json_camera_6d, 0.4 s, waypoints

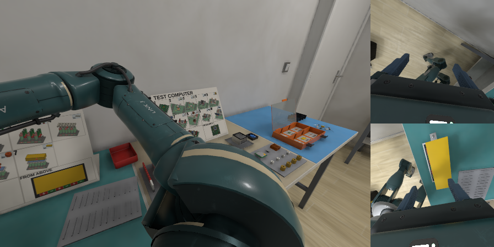R -296 220 172, 0 90 44, -49 -38 78, 76. L -233 495 -331, 0 90 43, -70 -31 64, 110. Base. Head -74 26. Camera 442, 0 -90 -44
{"right": {"position": [-0.296, 0.220, 0.172], "rotation": [-0.871, 0.212, -0.443, -0.492, -0.380, 0.783], "gripper": 0.076}, "left": {"position": [-0.233, 0.495, -0.331], "rotation": [-0.713, 0.307, -0.630, -0.701, -0.308, 0.644], "gripper": 0.110}, "base": [0.000, 0.000, 0.000], "head": [-1.300, 0.451]}

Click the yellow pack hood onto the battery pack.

{"right": {"position": [-0.277, 0.201, 0.152], "rotation": [-0.870, 0.216, -0.442, -0.492, -0.379, 0.784], "gripper": 0.076}, "left": {"position": [-0.233, 0.495, -0.331], "rotation": [-0.714, 0.306, -0.630, -0.701, -0.308, 0.644], "gripper": 0.110}, "base": [0.000, 0.000, 0.000], "head": [-1.298, 0.451]}
